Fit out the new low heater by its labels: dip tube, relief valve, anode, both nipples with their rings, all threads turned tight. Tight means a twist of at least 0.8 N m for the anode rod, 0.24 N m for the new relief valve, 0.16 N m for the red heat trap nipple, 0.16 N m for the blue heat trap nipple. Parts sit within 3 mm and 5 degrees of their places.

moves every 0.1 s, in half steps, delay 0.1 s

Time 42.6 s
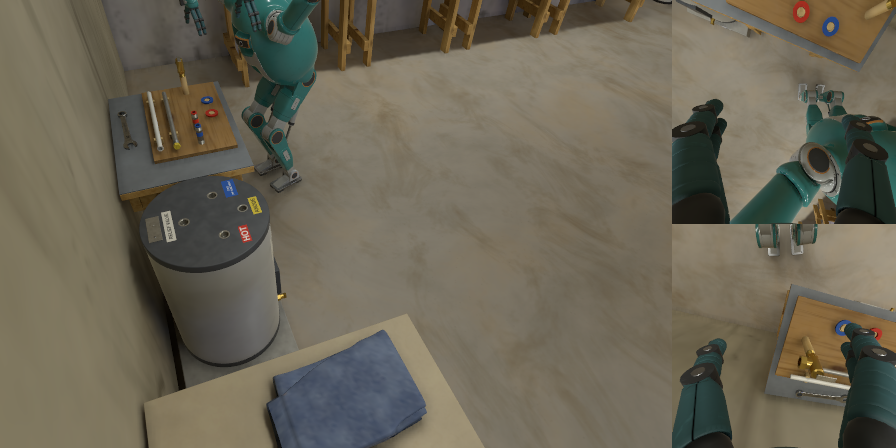C547 R347736779500600501562500422126t500425646i512574647m488574647e304689839 L417703722500600500438500578126t500575645i512426647m488426647e484675733

hold
B500502500
B499508500
B499515499
B498522499
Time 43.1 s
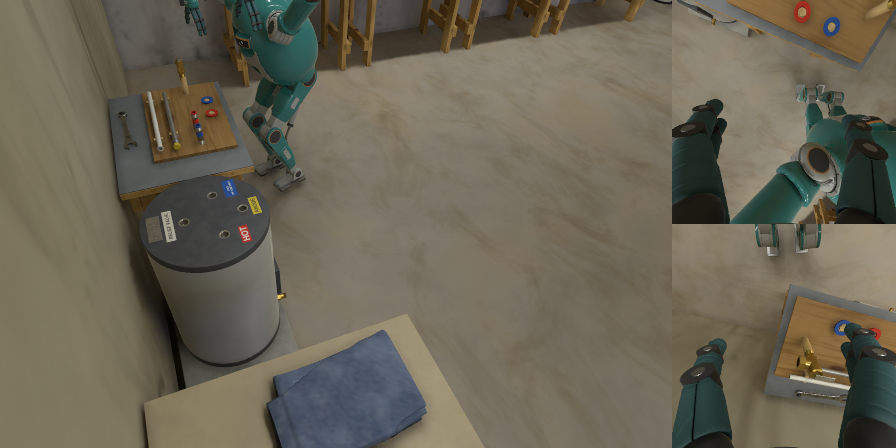C547 R349736777500600500562500421126t500425646i512574647m488574647e306689837 L419703720500600499438501578126t500575645i512426647m488426647e486675731

B497528499
B497531499
B497531499
B497531499
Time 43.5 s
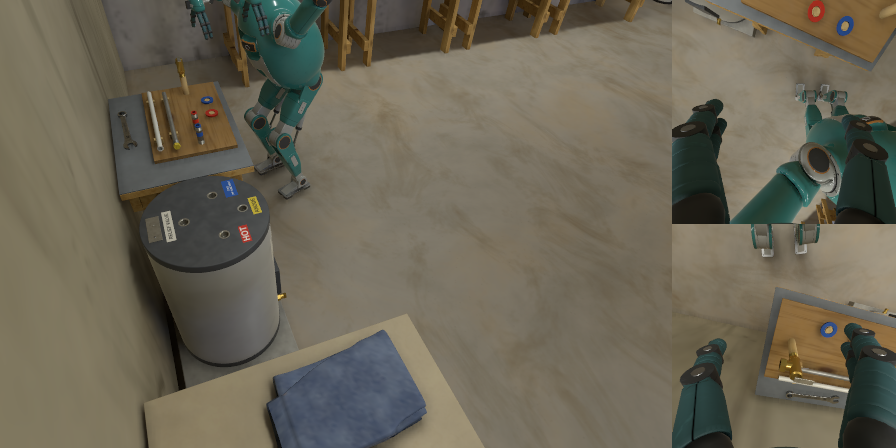C547 R358736767500600501562500421126t500425646i512574647m488574647e316689828 L428703710500600500438500578126t500575645i512426647m488426647e495675721

B498528498
B498523499
B499516499
B499509500
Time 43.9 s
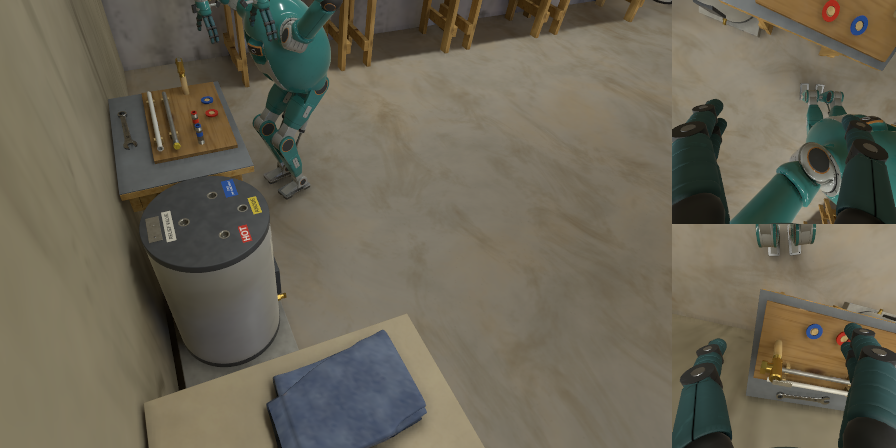C547 R365736760500600501561501421126t500425646i512574647m488574647e323689820 L435703702500600500438500579126t500575645i512426647m488426647e502675713

hold
B501501500
B502503499
B502506500
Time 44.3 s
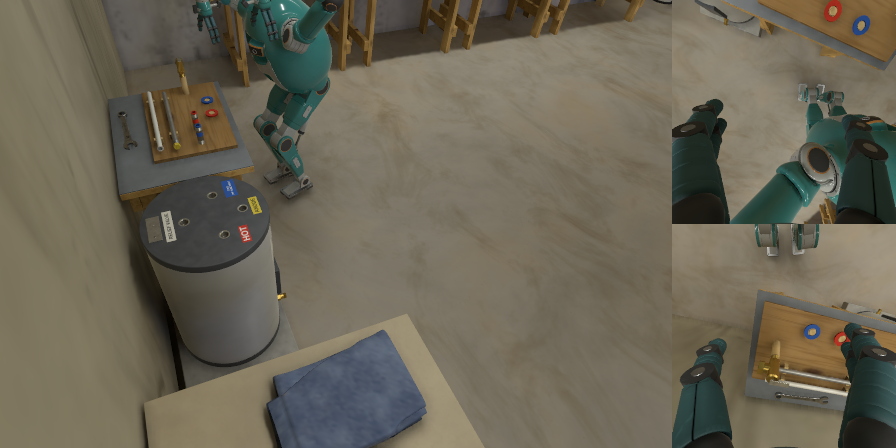C547 R365736759500600500561500421126t500425646i512574647m488574647e323689819 L435703701500600499438501579126t500575645i512426647m488426647e503675712

B502509500
B503511500
B503512499
B504514499
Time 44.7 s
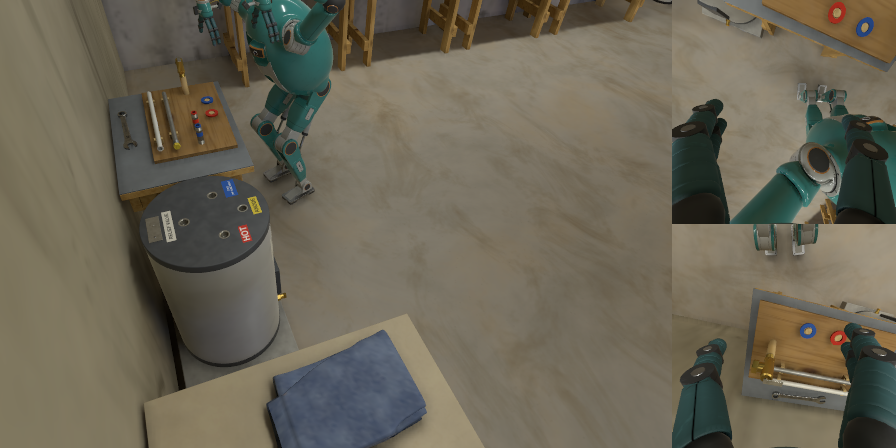C547 R367736755500600501561500421126t500425646i512574647m488574647e325689815 L437703697500600500438500579126t500575645i512426647m488426647e504675708

B505516499
B505518499
B505520499
B506522499
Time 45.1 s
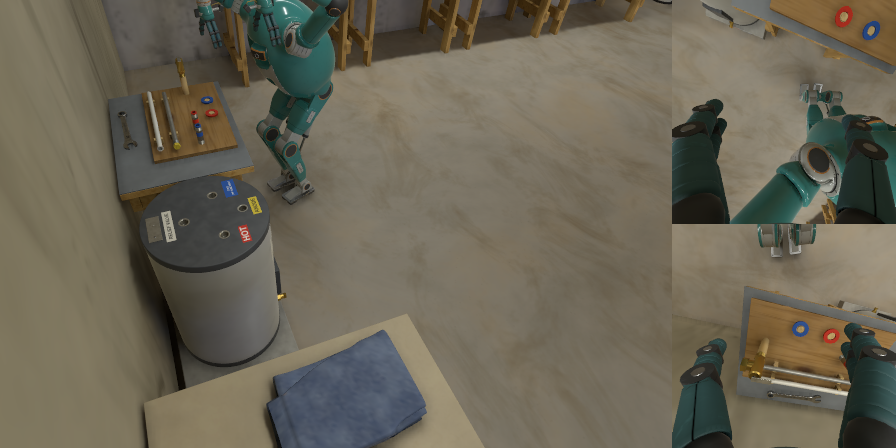C547 R370736747500600501561500421126t500425646i512574647m488574647e328689808 L440703690500600500439500579126t500575645i512426647m488426647e507675700

B507524499
B507526499
B508527499
B508528499
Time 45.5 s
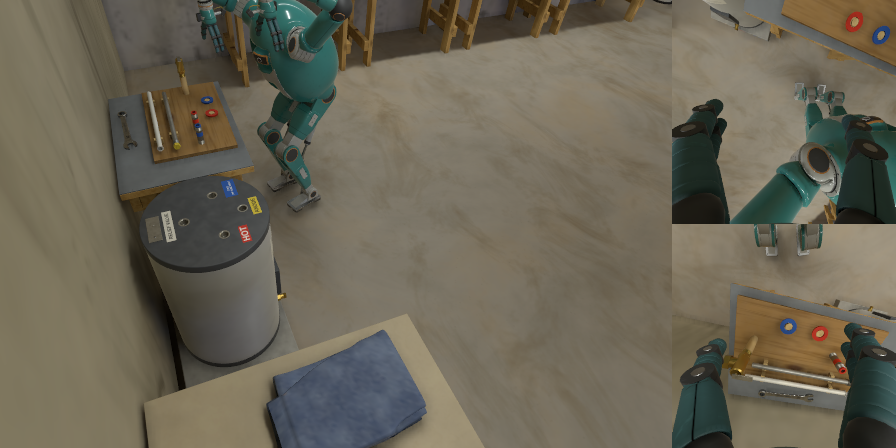C547 R374736737500600501561500421126t500425646i512574647m488574647e333689797 L444703679500600500439500579126t500575645i512426647m488426647e511675689

B508529499
B509531499
B510533499
B510534499
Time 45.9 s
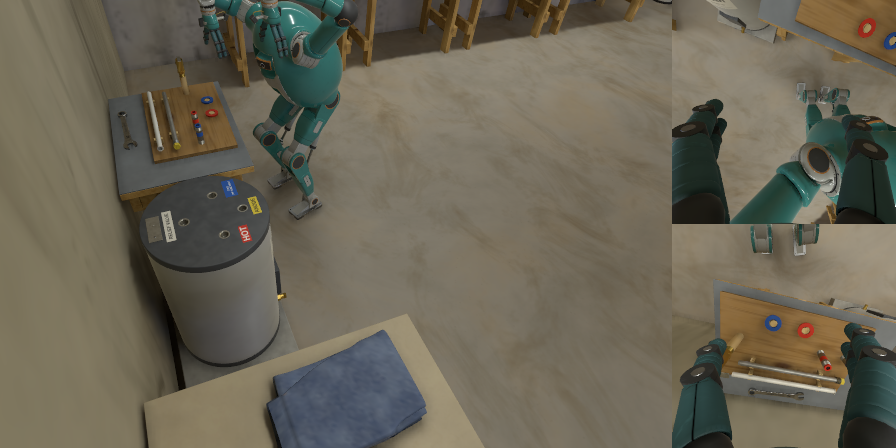C547 R379736724500600500561500420126t500425646i512574647m488574647e338689784 L449703666500600499439500579126t500575645i512426647m488426647e516675675

B510535498
B510536498
B510537499
B510537499
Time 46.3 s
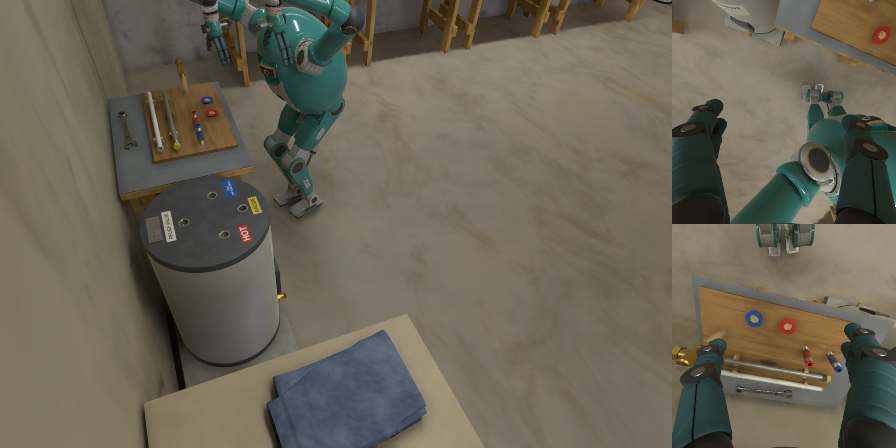C547 R385736709500600501560500420126t500425646i512574647m488574647e344689770 L454703650500600500439500580126t500575645i512426647m488426647e522675660

B511538498
B511539498
B511540498
B511539499
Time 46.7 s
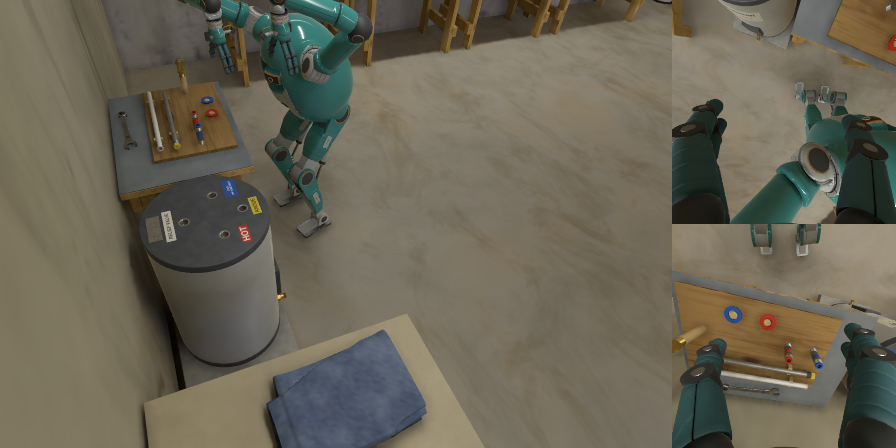C547 R391736692500600501560500420126t500425646i512574647m488574647e351689754 L460703633500600500440500580126t500575645i512426647m488426647e528675643

B511539499
B512540498
B512540498
B511540498
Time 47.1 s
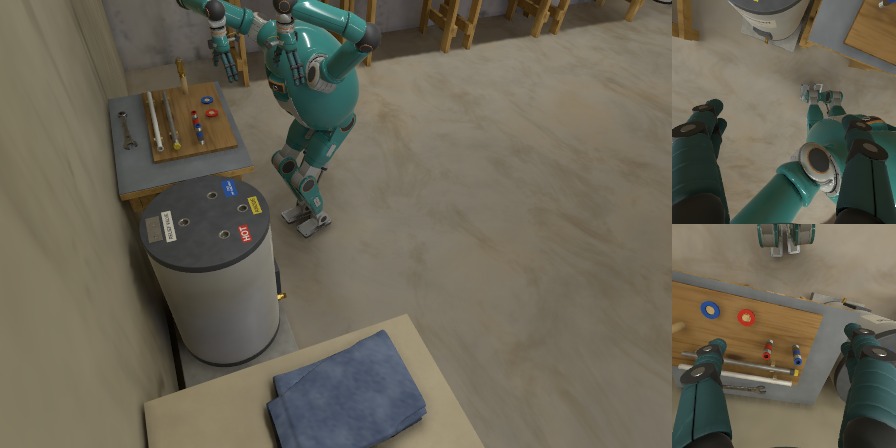C547 R398736673500600501559500419126t500425646i512574647m488574647e357689737 L467703614500600500440500580126t500575645i512426647m488426647e533675625

B511540499
B511539499
B511538498
B511538498
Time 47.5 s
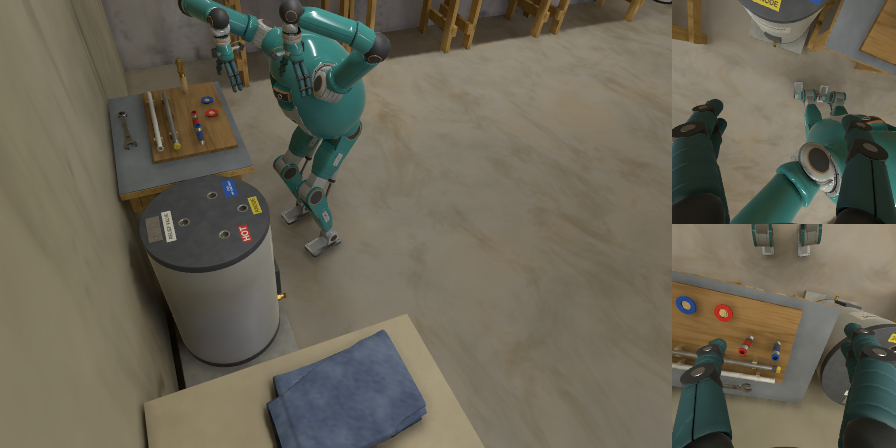C547 R404736659500600501559500419126t500425646i512574647m488574647e363689721 L472703599500600500441500580126t500575645i512426647m488426647e539675608

B511537498
B510537499
B510536499
B510535499
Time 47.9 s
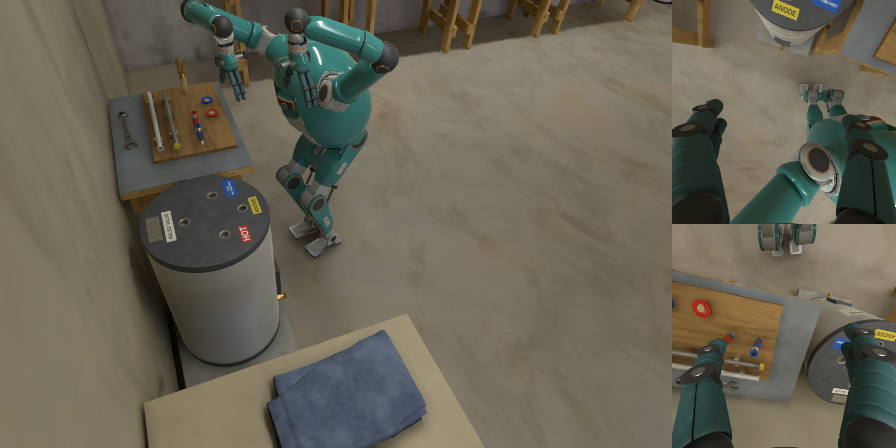C547 R410736643500600501559500419126t500425646i512574647m488574647e369689705 L478703583500600500441500581126t500575645i512426647m488426647e545675592

B510533498
B509532498
B509531499
B508530499
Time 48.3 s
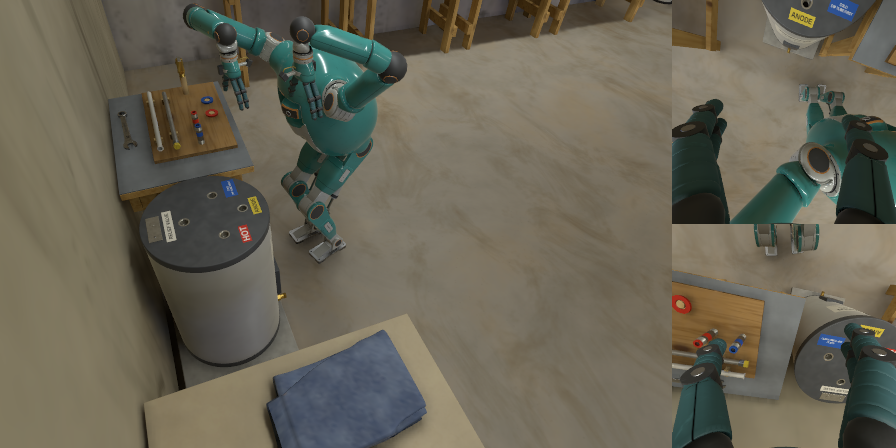C547 R414736630500600501558500419126t500425646i512574647m488574647e375689691 L482703569500600500441500581126t500575645i512426647m488426647e549675577

B508528499
B508527499
B507525499
B506523499
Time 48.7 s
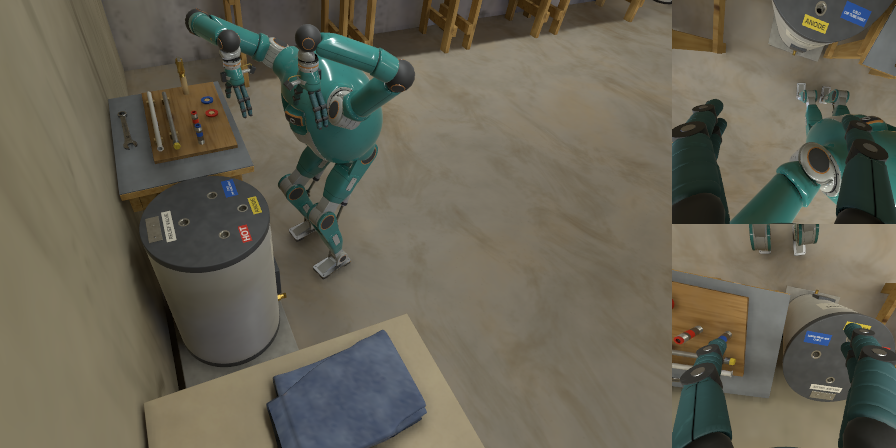C547 R419736617500600501558500418126t500425646i512574647m488574647e379689680 L486703556500600500442500581126t500575645i512426647m488426647e553675565

B506522499
B506520499
B505518499
B505516499
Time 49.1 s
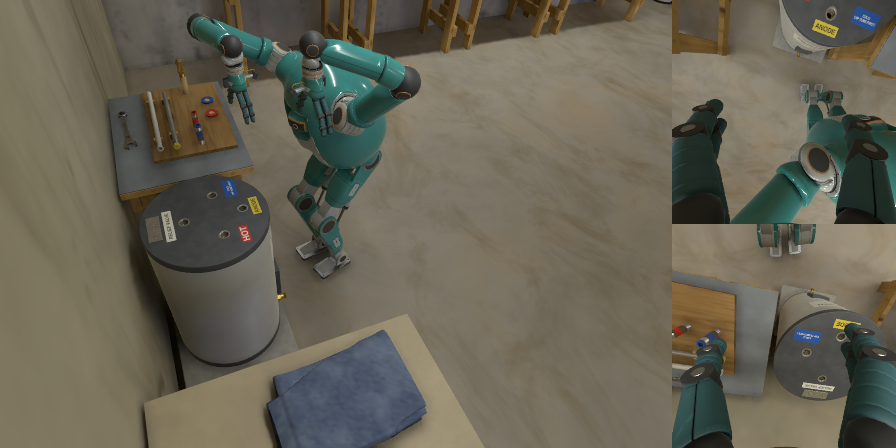C547 R422736608500600501558500418126t500425646i512574647m488574647e382689672 L489703548500600500442500581126t500575645i512426647m488426647e556675556

B504514500
B503512500
B503510499
B503508499
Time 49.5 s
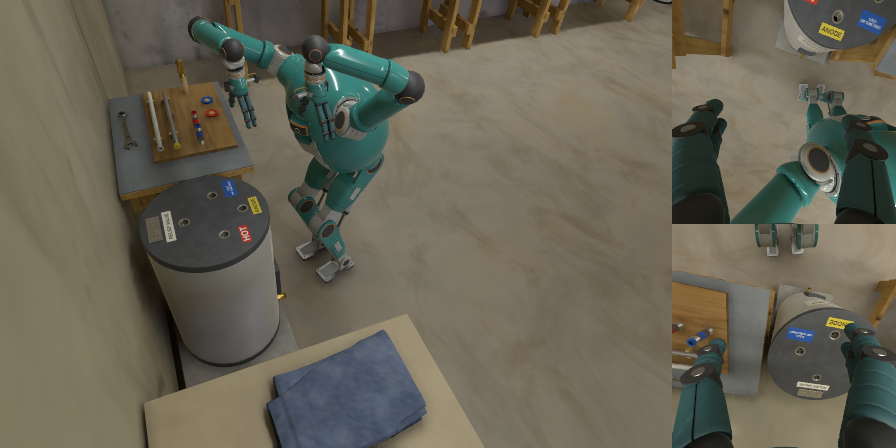C547 R424736604500600501558500418126t500425646i512574647m488574647e384689666 L491703543500600500442500581126t500575645i512426647m488426647e558675551

B502506500
B501504500
hold
hold
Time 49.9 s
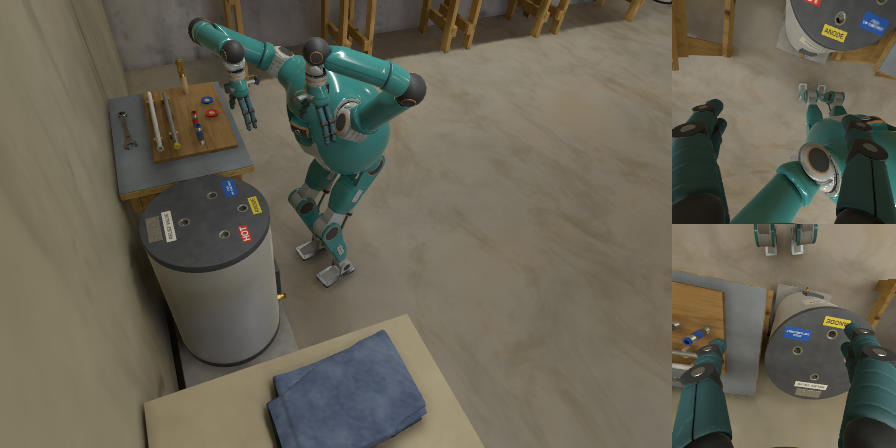C547 R424736602500600501558500418126t500425646i512574647m488574647e385689665 L491703541500600500442500581126t500575645i512426647m488426647e559675549

hold
hold
hold
R493502502500508500500t500502500i500498500m500498500 L500504496
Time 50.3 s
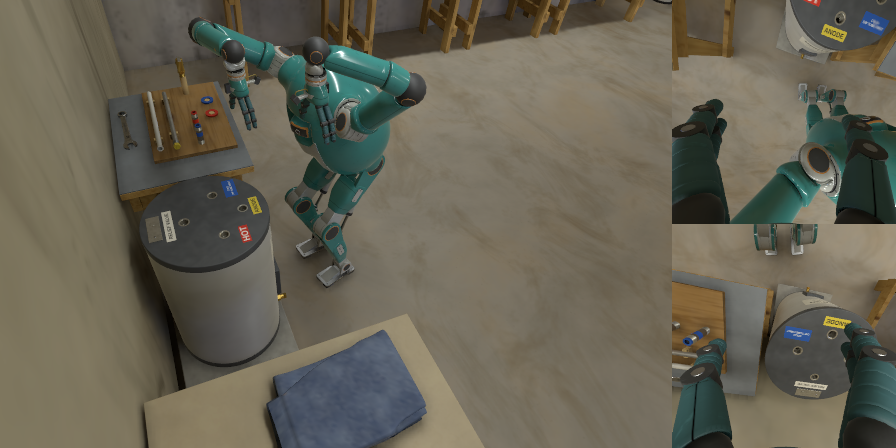C547 R424736602500600501558500418126t500425646i512574647m488574647e385689665 L491703542500600500442500581126t500575645i512426647m488426647e559675549

R481504505502518501500t500511500i500489500m500489500 L497510490
R453508509506534502500t500512500i500488500m500488500 L491526475
R425512515507550505500t500511499i500489499m500489499 L487542458
R406516519509558506500t500508499i500490499m500490499 L482554448
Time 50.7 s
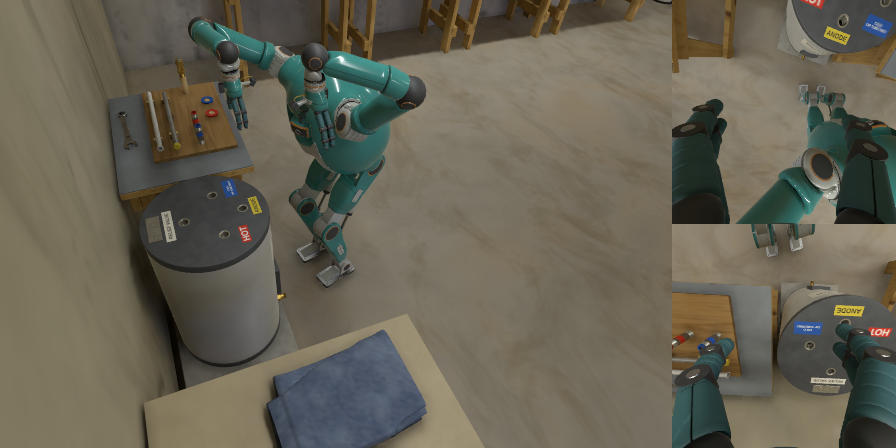C547 R411738605499600505530505405105t500438646i512560647m488560647e383690669 L489710535500600500442500582126t500575645i512426647m488426647e558677545

R397518521508560507500t500506500i500489500m500489500 L482560441
R394518523507560509500t500506500i500488500m500488500e491506533 L481562439
R392518524509560510500t500506500i500487500m500487500e493504527 L481564439
R392518522508560512500t500507500i500488500m500488500 L481564439
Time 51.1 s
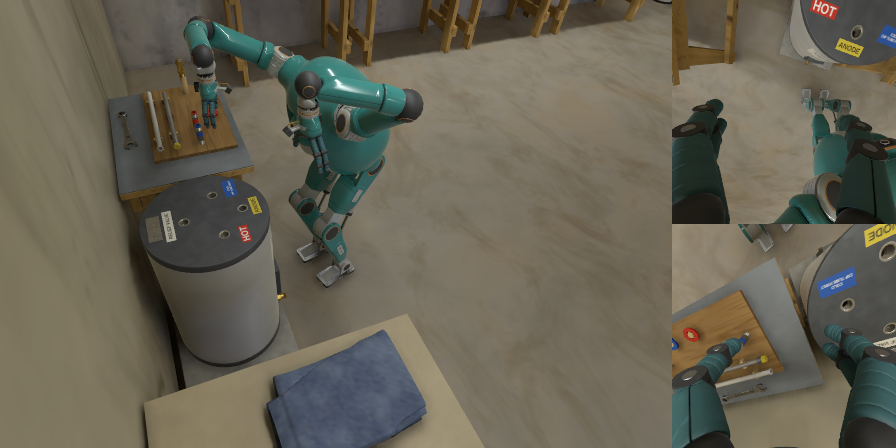C547 R388742610496599513484512402083t500446646i512546646m488546646e380692676 L485724521500600500442500582126t500575645i512426647m488426647e555683537

R395520521507560514500t500508500i500488500m500488500 L481562439
R394520523507560516500t500508500i500488500m500488500 L479562438
R394518523505558515500t500509500i500489500m500489500 L481560441
R393522524504558517500t500509500i500495500m500495500 L483556446
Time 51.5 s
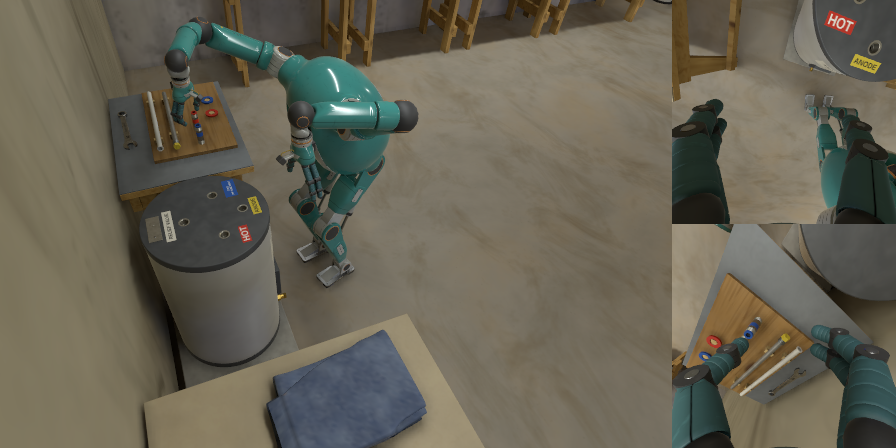C547 R364746616493598520441512421061t500455646i512533647m488533647e379696678 L480738508500600500442500582126t500575645i512426647m488426647e551688531

R395532525506556517500t500509500i500495500m500495500e497512492 L485546455
R394550529505558519500t500511500 L490530470
R397566532505556521500t500503500i500497500m500497500 L496514483
R417578531502546518500t500512498i500489498m500489498 L498504495
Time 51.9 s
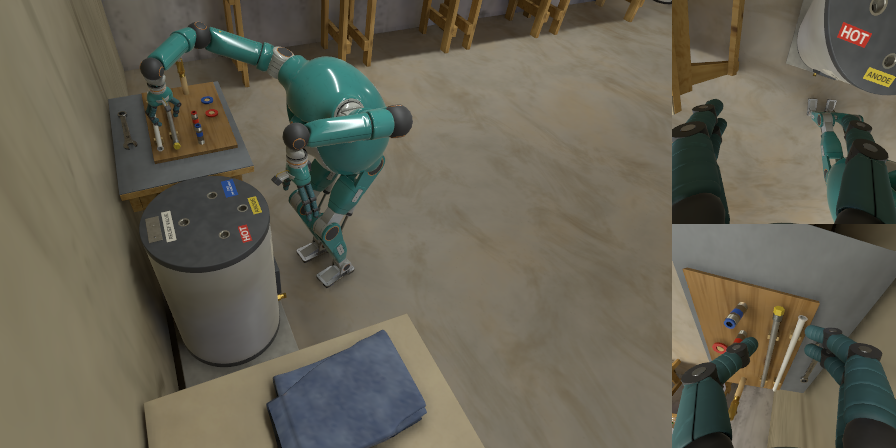C547 R344756622490596527414506449049t500464646i512530647m488530647e377701676 L478743503500600500442500582126t500575645i512426647m488426647e548689529

R442582526501536513500t500504500i500499500m500499500
R468572520500520506500t500510498i500494499m500494499
R486560514t500499501i500505501m500505501e494520510
R494538509499500502500
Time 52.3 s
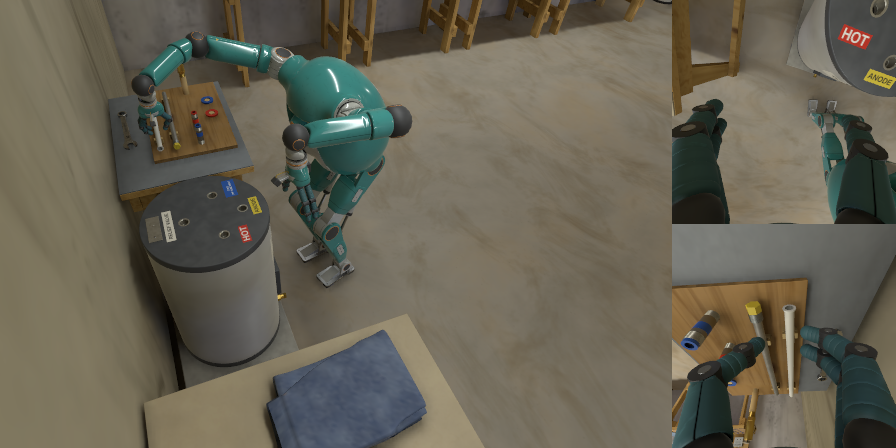C547 R335772627490595529406501465036t500472644i512525646m488525646e374708676 L478743502500600500442500582126t500575645i512426647m488426647e548689529

R501518503t500497501
R502508501
hold
hold
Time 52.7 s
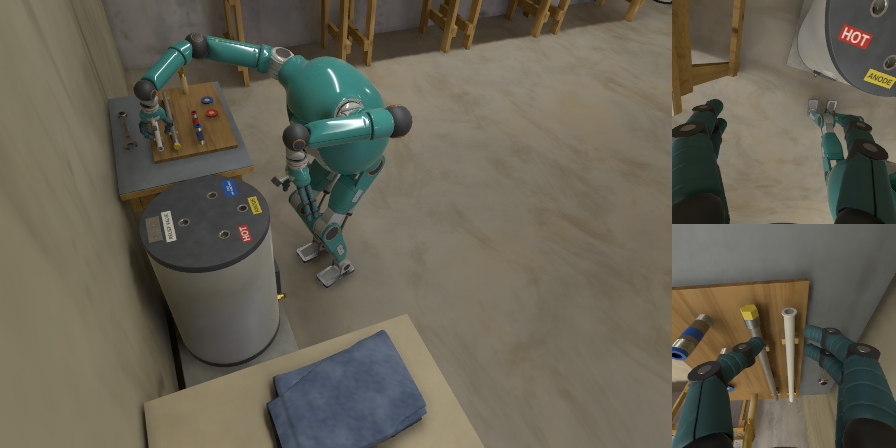C547 R335775627489595529406500465043t500469646i512530647m488530647e374709677 L478743503500600500442500582126t500575645i512426647m488426647e548689529

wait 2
R496500499
R492502499
R490508503500498500500
R490516504
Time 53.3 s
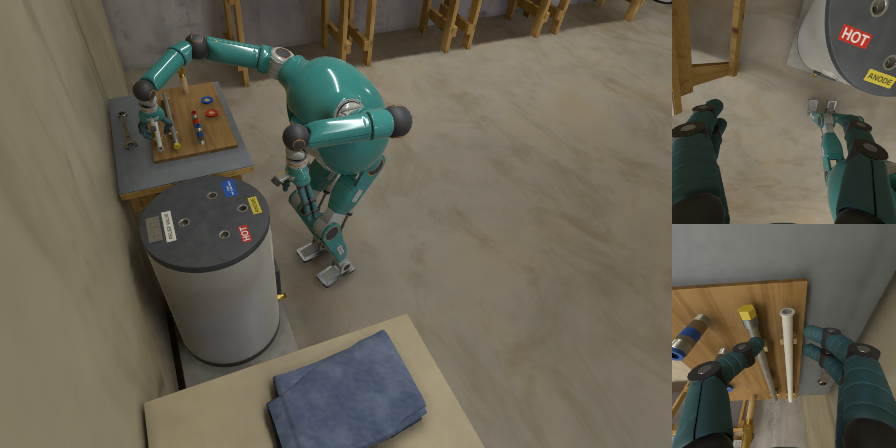C547 R334776627489595529407500464043t500469646i512530647m488530647e374710676 L478743503500600500442500582126t500575645i512426647m488426647e548689529

R490532509
R491544512
R493550517
R493550517
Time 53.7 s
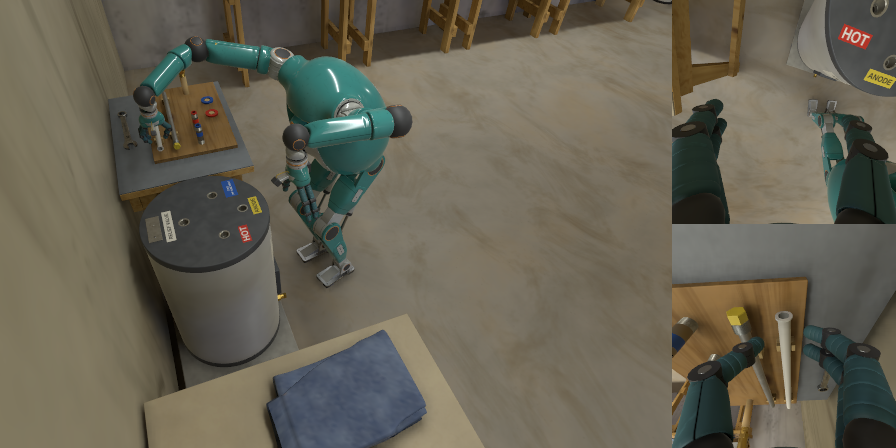C547 R332784630489595529407500464043t500469646i512530647m488530647e373714678 L478743503500600500442500582126t500575645i512426647m488426647e548689529

R494548515
R496538511
R497524507
R499514504
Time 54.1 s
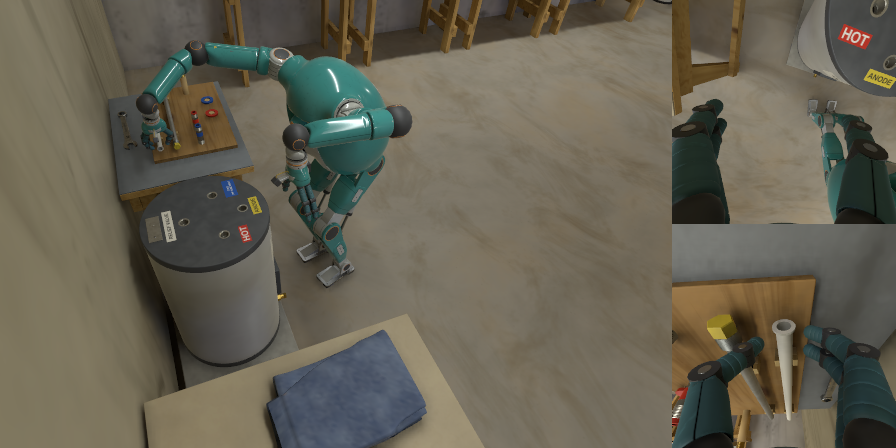C547 R331793633489595529407500464043t500469646i512530647m488530647e372718679 L478743503500600500442500582126t500575645i512426647m488426647e548689529

hold
hold
Rt500504500i500496500m500496500
Rt500512500i500488500m500488500
Rt500512500i500488500m500488500
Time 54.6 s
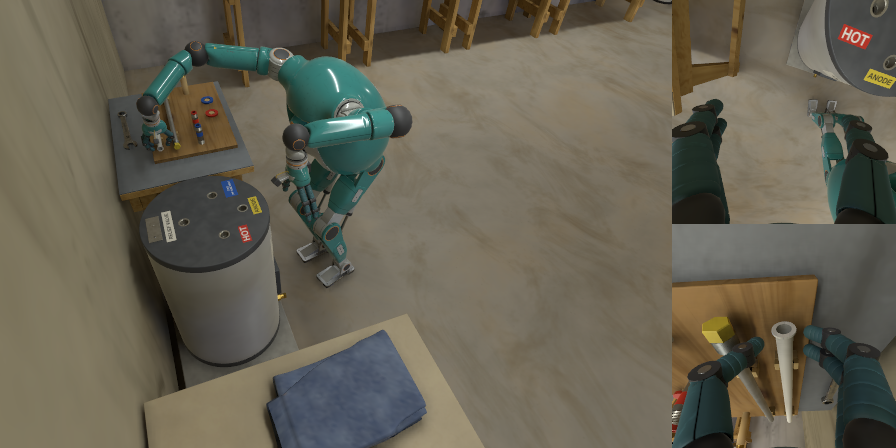C547 R331793632489595529407500464040t500471646i512528647m488528647e372718679 L478743503500600500442500582126t500575645i512426647m488426647e548689529

Rt500512500i500488500m500488500
Rt500504499i500497499m500497499
Rt500513495i500489496m500489496
Rt500502499i500498499m500498499
